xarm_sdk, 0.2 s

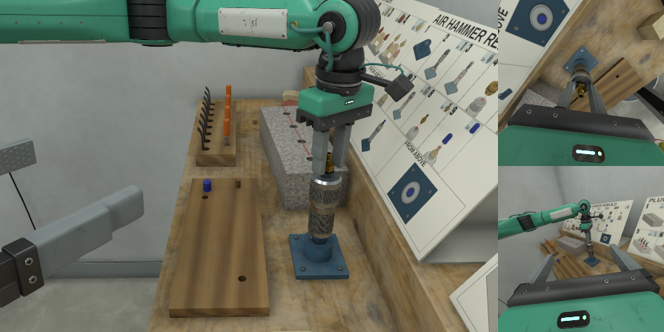R 470 -142 352, 58 81 -7, 81 -59 0, 110. L 735 169 195, -1 0 -100, -84 -55 1, 31. Base. Camera 587 -391 498, 4 88 -48, 100 -3 1
right.set_servo_cartesian([469.7, -142.4, 352.0, -177.0, -85.9, 51.1])
right.set_gripper_position(850)
left.set_servo_cartesian([734.7, 169.0, 195.5, 179.6, 0.1, -57.0])
left.set_gripper_position(240)
base.move(0.0, 0.0, 0.0)

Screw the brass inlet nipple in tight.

right.set_servo_cartesian([469.7, -142.4, 352.0, -177.6, -85.9, 51.7])
left.set_servo_cartesian([735.0, 168.9, 195.4, 179.5, 0.1, -28.0])
base.move(0.0, -0.1, 0.0)
